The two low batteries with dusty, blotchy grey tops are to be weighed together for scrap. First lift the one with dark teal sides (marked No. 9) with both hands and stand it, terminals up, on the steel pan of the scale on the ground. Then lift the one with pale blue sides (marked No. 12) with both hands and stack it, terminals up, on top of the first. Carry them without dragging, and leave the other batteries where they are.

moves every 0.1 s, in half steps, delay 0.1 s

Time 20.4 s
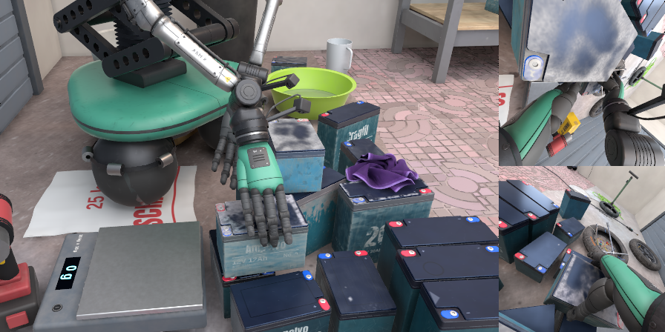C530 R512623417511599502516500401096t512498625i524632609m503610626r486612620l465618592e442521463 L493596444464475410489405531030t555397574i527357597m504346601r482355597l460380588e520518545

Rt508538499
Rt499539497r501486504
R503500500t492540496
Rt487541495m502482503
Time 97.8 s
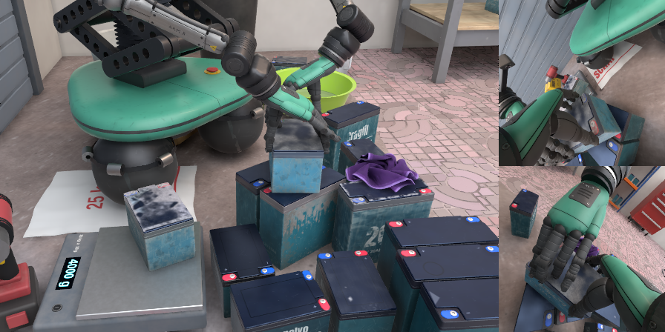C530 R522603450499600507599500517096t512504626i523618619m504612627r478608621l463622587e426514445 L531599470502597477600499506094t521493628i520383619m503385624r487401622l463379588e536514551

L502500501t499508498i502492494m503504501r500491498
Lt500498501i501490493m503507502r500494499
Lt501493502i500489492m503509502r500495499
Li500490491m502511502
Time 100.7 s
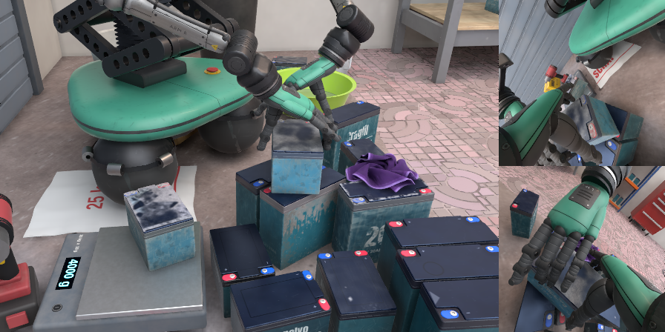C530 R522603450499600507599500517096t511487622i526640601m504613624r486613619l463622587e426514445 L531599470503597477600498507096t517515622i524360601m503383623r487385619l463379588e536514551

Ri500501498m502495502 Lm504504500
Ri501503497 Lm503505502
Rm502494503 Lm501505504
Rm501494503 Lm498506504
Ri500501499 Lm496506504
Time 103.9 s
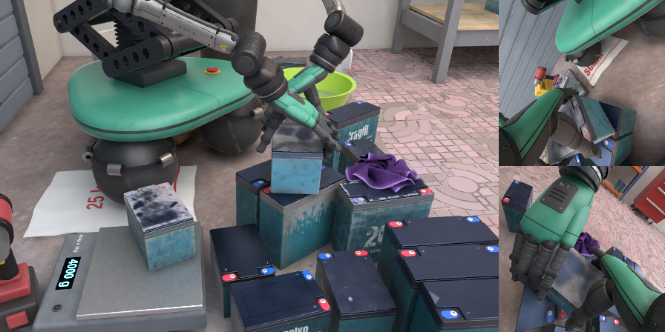C530 R522604448491599508599508511096t511486622i526640600m504613625r487613619l463622587e430515446 L530604472511596475599488499096t518509624i523380617m504387625r487387619l463379588e535515552

hold
Rt500502501i499495506r500498501 Li500501501
Rt501506502i498496505 Li500501501
Ri498495505 Li500500501
Ri498491508 Li500502501
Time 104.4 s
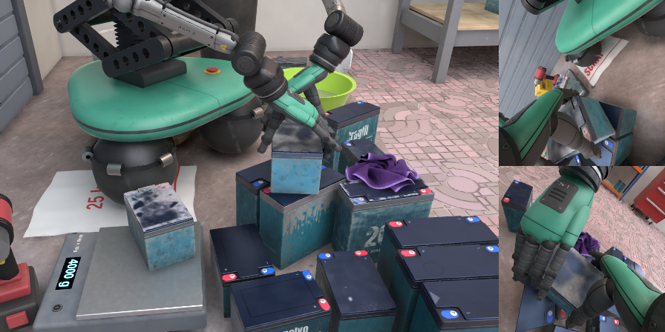C530 R522604448491599508599508511096t511489623i525637605m504613625r487611620l463622587e430515446 L530604472511596475599488499096t518509624i523380618m504387625r487387619l463379588e535515552

Ri499491508 Li499503502
Ri499492506
Ri499491506 Li499500500
hold
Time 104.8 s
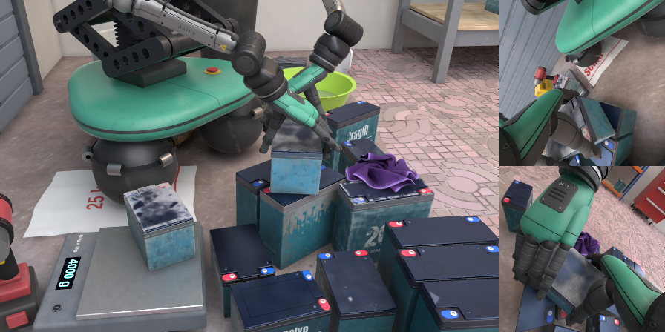C530 R522604448491599508599508511096t512492624i523626613m504613625r487611620l463622587e430515446 L530604472511596475599488499096t518509624i522382619m504387625r487387619l463379588e535515552

Li500499499
Li501498498
Li501496497
Li501494496
hold
Lt501497500i501494496
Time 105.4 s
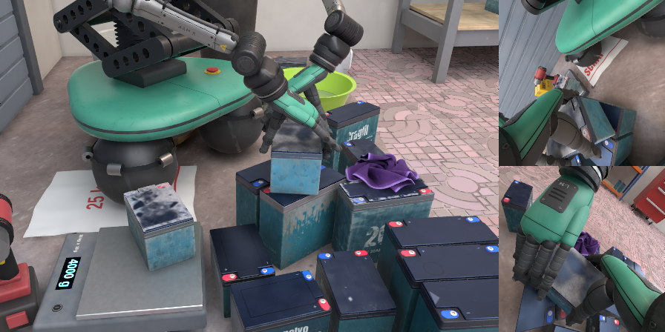C530 R522604448491599508599508511096t512492624i523621616m504613625r487611620l463622587e430515446 L530604472511596475599488499096t518509624i523379617m504387625r487387619l463379588e535515552

Lt502491501i500501501
Lt502479504i500503502
Lt502470504i499504502
Lt502467501
L497500500500500500500t503461498i499505502m500501500r500502501
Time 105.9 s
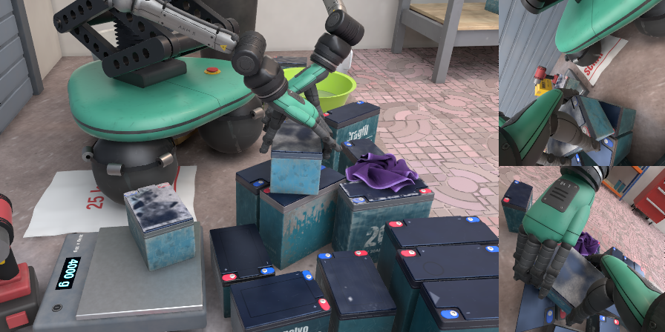C530 R522604448491599508599508511096t512492624i523621616m504613625r487611620l463622587e430515446 L531603471512596475599487499096t520499626i523379617m504385624r487386619l463379588e535515552

L494502501i499507504m500504500r501505503
Li500506504m500507501r502509504
Li502506504m501510502r502512505
Li503508505m501513503r503515505
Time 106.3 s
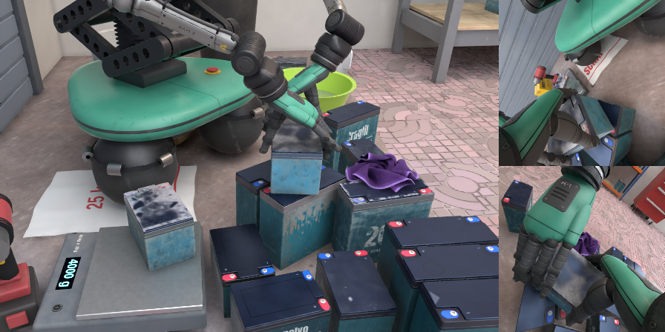C530 R522605448491599508599508511096t512492624i523621616m504613625r487611620l463622587e430515446 L531603471512596475599487499096t522492626i522376615m504383623r486383619l463379588e535515552

Li503509506m501515503r503515505
Lm501516503
hold
Rt501505500 L498502503
Rt502510501
Rt503522503
Rt503530503
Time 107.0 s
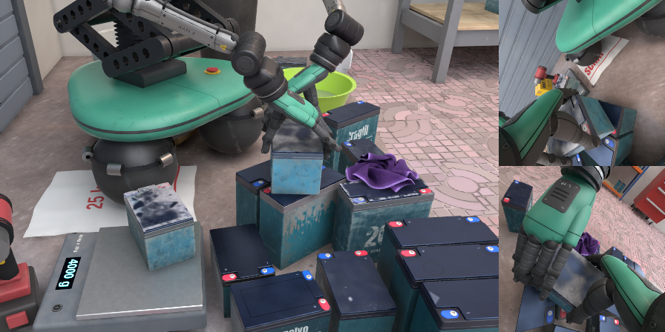C530 R522604448491599508599508511096t513497624i523621616m504613625r487611620l463622587e430515446 L530603471512596474599488500096t524494626i523378616m504385624r487386620l463379588e535515552

Rt503532501
Rt504537497i500499501
R504500501500502500500t504536496i500495503m500495500r500497501
Rt504535496i500494504m500492501r500494502
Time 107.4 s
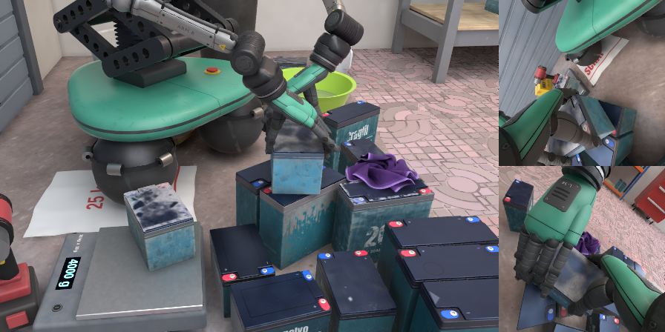C530 R522604448490599508599509511096t514507626i523624615m504617624r487614619l463622587e429515446 L530603471512596474599487500096t525495626i523378616m504386624r487386620l463379588e535515552

Ri499492505m499488502r500490504
Ri499492505m499485503r499487505
Ri499489506r499486505
Ri498486507m499487503r499485504 Lm500501501r500501500
Li502507504m500502501r500502500
Li502508505m500511502r501507502
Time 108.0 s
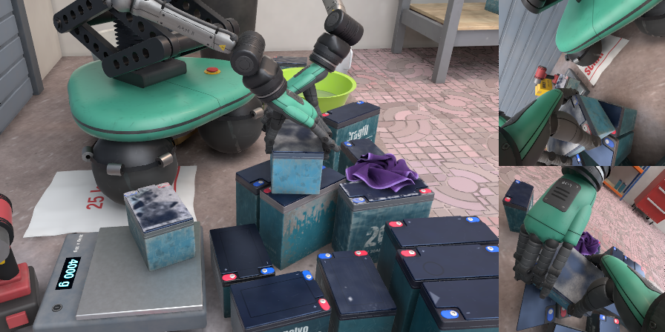C530 R522604448491599508599508511096t515506626i523621617m504614624r487611621l463622587e429515446 L530603471512596474599487500096t525494626i523378616m504385624r487386620l463379588e535515552

Lt499469498i502511506m500516503r501511504
Lt500470498i502513507
Lm500514503r500509503
Lt500467498i502511506m500512503r500507502
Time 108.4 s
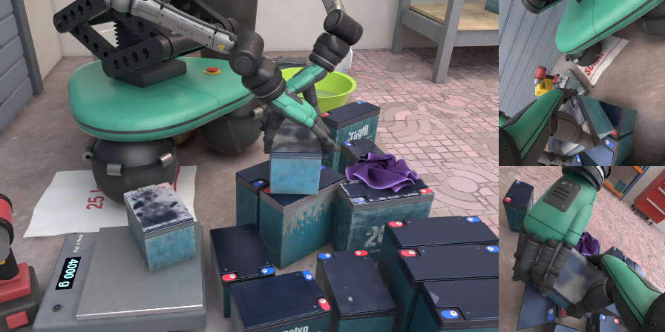C530 R522604448491599508599508511096t516504626i522619618m503612624r486609621l463622587e429515446 L530603471512596475599488499096t524495626i523376615m504385624r487386619l463379588e535515552

Lt501466498
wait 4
Ri502502499m501487502r501491502
Ri503501500m501486502r501490502
Ri503499501
Ri502497502
Ri501497502
Ri499497502
Ri498495502
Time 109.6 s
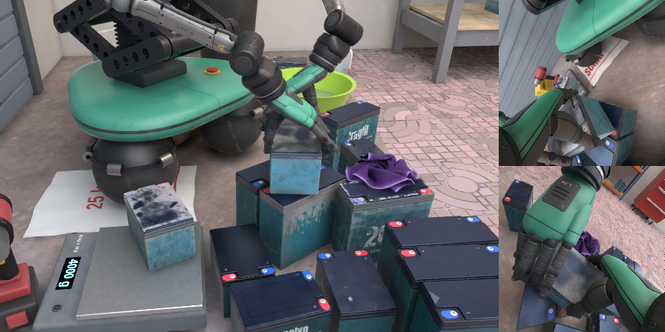C530 R522605448491599508599508511096t516504626i524623616m504612624r487609620l463622587e429515446 L530603471511596475599488499096t524495626i523377615m504386624r486386619l463379588e535515551

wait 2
Ri500500501
Ri500495503
hold
R508498503
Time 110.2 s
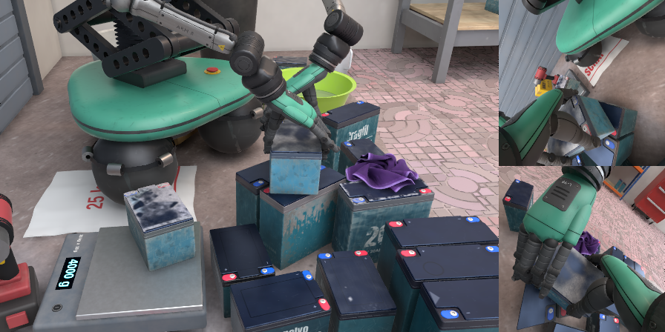C530 R522605448490599508599509511096t516504626i523620617m504612624r487609620l463622587e429515446 L530603471511596475599488499096t524495626i523377615m504386624r486386619l463379588e535515551

R509496501500502500500 L503500502
R510492502i500494503 L502496501498500499500
R512490501500502497500 L502494501
R512486501 L500492500497500500500
R512484501500502497500 L498490499
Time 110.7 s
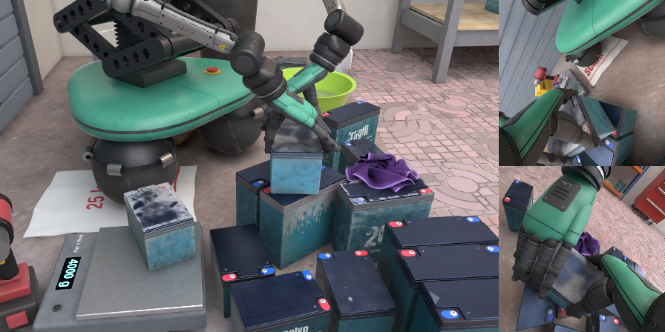C530 R522604448491599508599508511096t516504626i523619618m504612624r487609620l463622587e429515446 L530603471511596475599488499096t524495626i523377615m504386624r486387619l463379588e535515552

R512484501 L497488498
R512482501
L497486498
R511480498 L497486498499498502500
R511478498 L498484499
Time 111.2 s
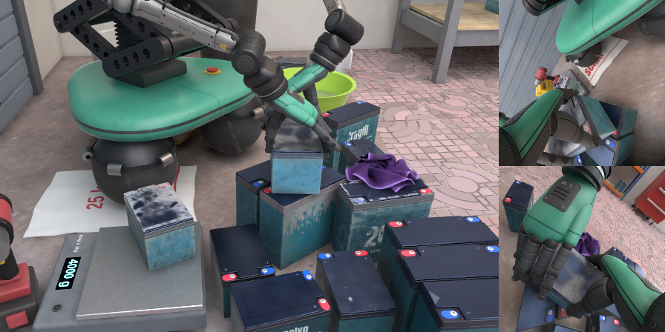C530 R522604448491599508599509512096t516504626i523619618m504612624r487609620l463622587e429515446 L530603471511596474599488499096t526496626i524377616m504386625r487387619l463379588e535515552

hold
R510478500
hold
hold
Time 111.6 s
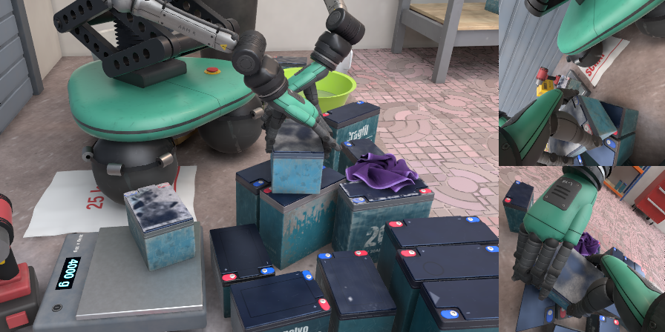C530 R522604448491599508599508512096t515505626i523619618m504613624r487610620l463622587e429515446 L530602471510596474599489499096t527496626i524378616m504387625r487387620l463379588e536515552

R510476500 L497486500
R510474500 L497482500
R510470500 L497480500
R508468499 L496478499
R508466499 L494468501
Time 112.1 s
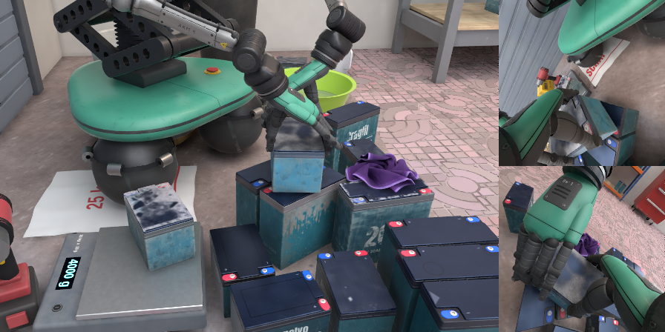C530 R523603448491599508599508512096t515505626i523619618m504613624r487610620l463622587e429515445 L530601471510596474599489499096t527496626i524378616m504387625r487388620l463379588e536515553

R508466499 L496468502
R510454500 L497472500
R508456499 L497478500
hold
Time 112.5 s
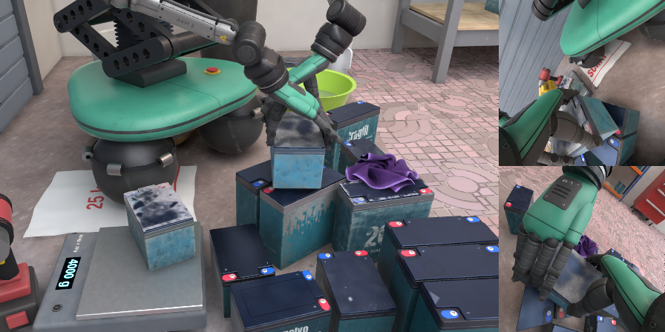C530 R523599448491599508599508512095t516505626i523617619m504613624r486610620l463622587e428514445 L530598471510596474599489499096t528495626i524378617m504387625r487388620l463379588e537515555

Rt502529497i500506498
R494518501t501509498 L499514504i500502501
Rt500503499
L503510502
